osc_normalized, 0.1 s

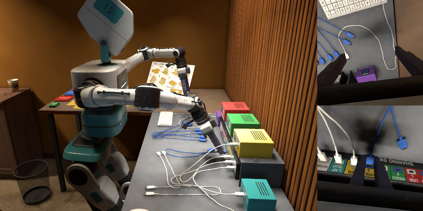R 625 -147 51, 52 1 -86, -2 100 0, 20. L 469 340 182, 21 -2 -98, 9 100 0, 128. Base. Camera 453 -1187 634, -10 94 -33, 99 10 -2

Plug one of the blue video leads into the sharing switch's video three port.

[0.022, 0.002, 0.000, 0.000, 0.000, 0.000, 1.00, 0.000, 0.000, 0.000, 0.000, 0.000, 0.000, -1.00, 0.000, 0.000, 0.000]
